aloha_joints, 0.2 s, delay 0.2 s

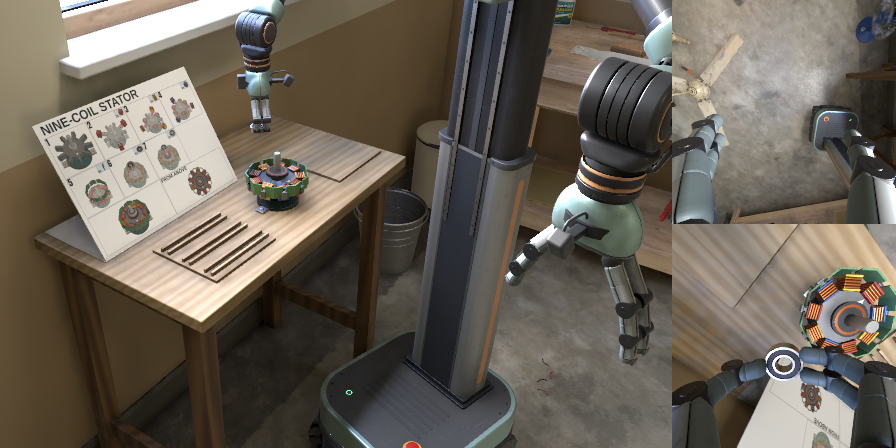R joints -48 57 112 42 -56 -40, 200 -431 147, 0 0 -100, 46 89 0, 31, tips 0 -26 129, 12 23 130, -12 23 130. L joints 18 54 85 53 -105 86, 465 546 375, 0 0 -100, 0 -100 0, 126, tips 0 75 145, 12 -74 147, -12 -74 147. Torso joints 945. Base. Camera 1031 795 835, -56 -63 -54, -76 65 4
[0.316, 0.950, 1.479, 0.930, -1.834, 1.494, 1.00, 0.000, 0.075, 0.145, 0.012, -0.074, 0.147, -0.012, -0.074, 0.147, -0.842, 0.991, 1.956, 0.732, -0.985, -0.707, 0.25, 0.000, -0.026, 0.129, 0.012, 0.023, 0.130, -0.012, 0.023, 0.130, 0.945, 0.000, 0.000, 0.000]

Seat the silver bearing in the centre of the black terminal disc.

[0.320, 0.946, 1.477, 0.924, -1.837, 1.492, 1.00, 0.000, 0.075, 0.145, 0.012, -0.074, 0.147, -0.012, -0.074, 0.147, -0.664, 0.539, 2.062, 0.432, -1.346, -0.845, 0.13, 0.000, -0.017, 0.125, 0.012, 0.015, 0.127, -0.012, 0.016, 0.128, 0.945, 0.000, 0.000, 0.000]
